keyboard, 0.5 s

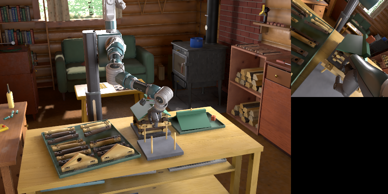R 27 710 1510, -1 100 -7, -34 6 94, 9, tips 18 30 107, 18 63 107, 6 44 64, -10 42 57, -22 41 52. Base. Camera 810, -1 34 94, 100 2 0

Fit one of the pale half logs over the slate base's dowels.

> a2 f58 x9
